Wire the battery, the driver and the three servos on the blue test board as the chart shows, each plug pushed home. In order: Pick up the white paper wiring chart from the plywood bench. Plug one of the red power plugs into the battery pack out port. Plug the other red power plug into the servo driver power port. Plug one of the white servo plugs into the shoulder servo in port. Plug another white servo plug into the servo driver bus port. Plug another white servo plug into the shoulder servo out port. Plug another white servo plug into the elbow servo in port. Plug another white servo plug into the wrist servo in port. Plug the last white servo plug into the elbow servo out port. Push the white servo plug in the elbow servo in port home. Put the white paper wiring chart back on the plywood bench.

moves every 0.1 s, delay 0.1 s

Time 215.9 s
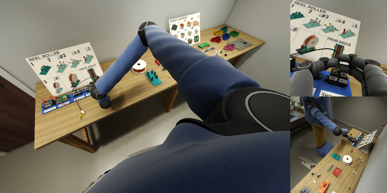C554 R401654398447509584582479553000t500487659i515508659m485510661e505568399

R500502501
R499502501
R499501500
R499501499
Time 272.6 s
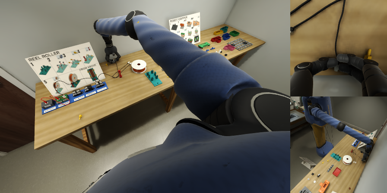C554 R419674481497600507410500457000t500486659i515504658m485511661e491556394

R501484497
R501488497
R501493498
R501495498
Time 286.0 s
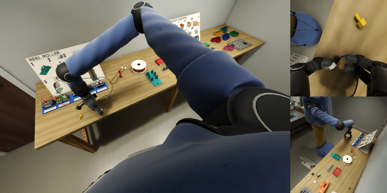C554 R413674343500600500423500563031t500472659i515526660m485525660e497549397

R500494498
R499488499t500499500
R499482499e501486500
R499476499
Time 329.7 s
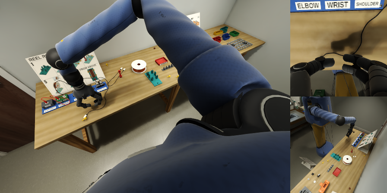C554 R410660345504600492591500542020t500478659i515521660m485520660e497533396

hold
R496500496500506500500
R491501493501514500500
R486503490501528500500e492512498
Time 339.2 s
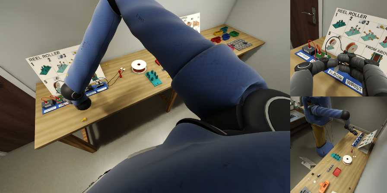C554 R373644364430536561560485578000t500488658i515505658m485512661e475529385

R493508506508508507500t500507496i500498499m500491496e516576510
R495508506507508505500e513563504
R494507505507508505500e504548498
R492506504507508506500e495532493
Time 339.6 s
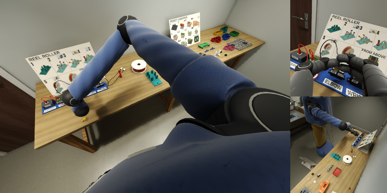C554 R369646368435522573570481569000t500488658i515504657m485512661e482562390

R492507504507508506500e491525490
R492508506506508505500e488521490
R491510507506508504500e485520488
R492509506505506503500
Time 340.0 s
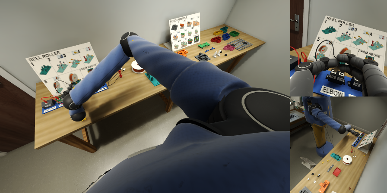C554 R366649372443510582579481558000t500488658i515504657m485512661e481577387

R495506503503503502500
R498502501501501501500
hold
hold
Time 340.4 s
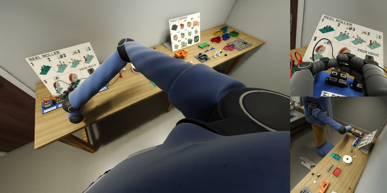C554 R364652374448504585583481552000t500488658i515504657m485512661e478581384

hold
R497504503497499500500
R496508507495497500500
R497506505
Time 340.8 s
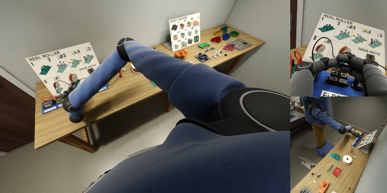C554 R363654375447507585583482553000t500488658i515504657m485512661e478580384

hold
R499500498499500500500
R500499499
hold
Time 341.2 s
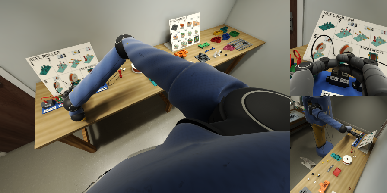C554 R362655376446508584582484555000t500488658i515504657m485512661e476576384

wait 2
R500500499
R500501500
R499501500
R499500500
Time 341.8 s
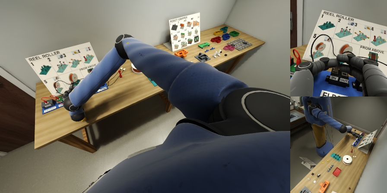C554 R363656377446509584582484555000t500488658i515504657m485512661e476576384

R499501499
R499501499
R499501499
hold
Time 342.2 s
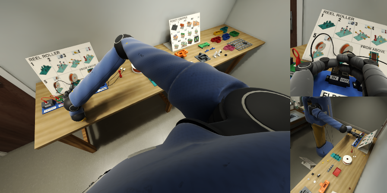C554 R362656377446509584582484555000t500489658i515504657m485512661e475576383

R500501499t500505497i500500501m500492496
R500501498
R500501498t500504498m500493497
hold
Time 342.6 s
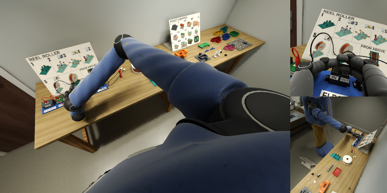C554 R362657377446509584582484555000t500489658i515504658m485512661e475576383

Rt500503499i500502501m500494498
hold
hold
R500502498500502499500
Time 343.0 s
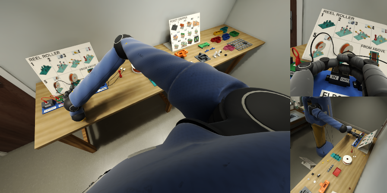C554 R362657377446509584582484555000t500488659i515505659m485512661e475576383

R500504497500504499500
R500506498
R500507498500500500500
R500506498500497500500
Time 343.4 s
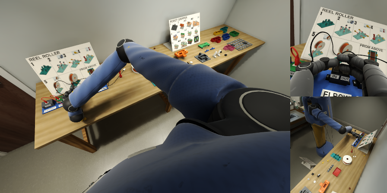C554 R362658377449509585584483552000t500489659i515505659m485512662e476582383

R500505499500494500500
R500502500500495500500
R501502500500497500500
hold
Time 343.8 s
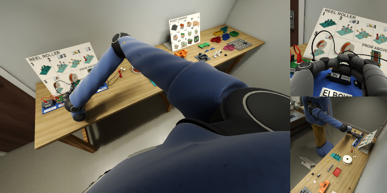C554 R362659377444509582581484557000t500488659i515505659m485512662e473573383

hold
R501503500
R501504500
R501505500
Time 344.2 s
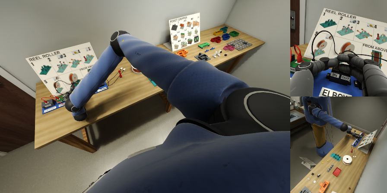C554 R362659377443509582580484558000t500488659i515505659m485512662e472571382

hold
hold
R500503499
R500501499m500494497
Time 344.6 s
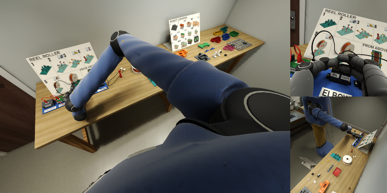C554 R362659378443509582580484558000t500488659i515505659m485512662e472571383

R500500499t500501498i500503500m500497497
Rt500496499i500509501m500502498
Rt500492500i500512501m500506498
Ri500511501m500507499
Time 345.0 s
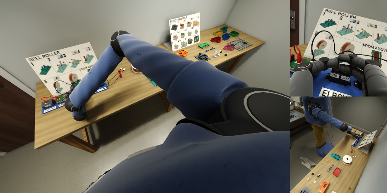C554 R362659377443509582580484558003t500486658i515510659m485513660e472571382

Rt500494500
R500499498
Rt500499500m500500501
Rt500501500
hold
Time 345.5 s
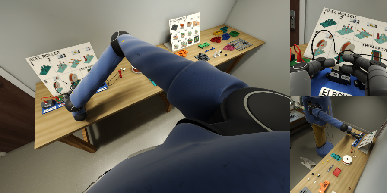C554 R362659377443509582580484558017t500480658i515519660m485519660e472572382

hold
R501498496t500496500i500504500m500504499
R503498494
R506497491m500504500
R507496489
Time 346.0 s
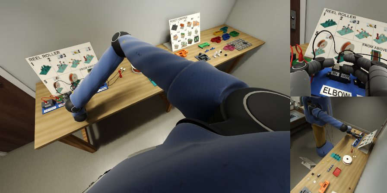C554 R363659376443509582580484558022t500477658i515522660m485521660e473573383

R509496485499499500500
R510496482497498500500
R513496480493496499500
R514495480487494499500
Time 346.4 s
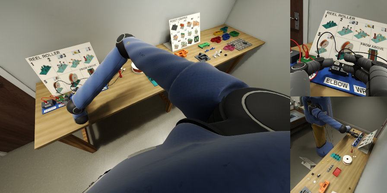C554 R368658369441512580579486560024t500476658i515523660m485522660e478576385

R514494480480491498500
R514495481475490495500e516435517
R514494480471491493500e531446520
R514495479469494491500e544478521
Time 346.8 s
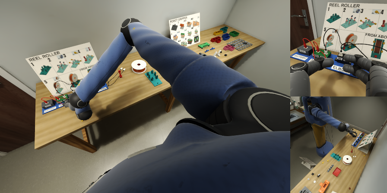C554 R374657361433537564570502571024t500476658i515523660m485523660e485562391

R513495480470499490500e532493513
R510495482472505490500e512495505
R509497481473510489500e500497500
R510498479473516488500e488494496
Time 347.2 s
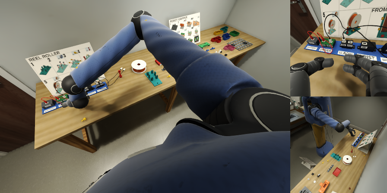C554 R379656352441569542573523565024t500476658i515523660m485523660e496557397

R512496478473522487500e475472491
R512496478475527488500e465444484
R512497479477531488500e466442482
R512498479479533489500e474459484
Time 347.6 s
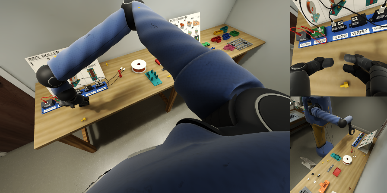C554 R386655343465590528592527527024t500476658i515523660m485523660e487543393

R512498479480535490500e482473488
R513501479482537491500e486480490
R513503479484539492500e490496494
R512506480486540493500e496508499
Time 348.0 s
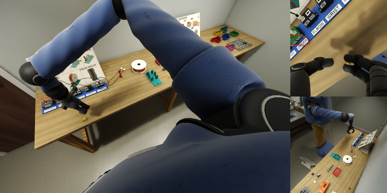C554 R392657334489599513594515470024t500476658i515523660m485523660e479531387

R511510482488537494500e496504498
R507509488493527496500e496503498
R503508493496517498500e500508501
R502507496498509499500e500510501
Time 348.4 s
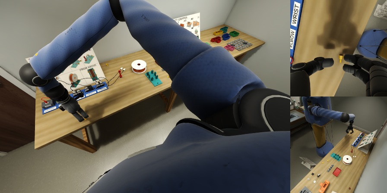C554 R397661328499600501570501429024t500476658i515523660m485523660e477532386

R501504498e499507500
hold
hold
hold
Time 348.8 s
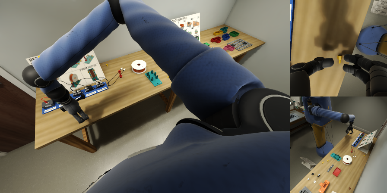C554 R397663327500600500567500426024t500476658i515523660m485523660e477535387

R499509495500499500500
R498520493500497500500
R498525493500496500500
R499523496500496500500
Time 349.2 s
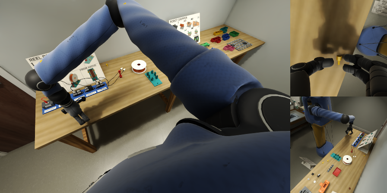C554 R397669326500600500569500428024t500476658i515523660m485523660e475538386

R500517498
R500509499
R500503498
hold
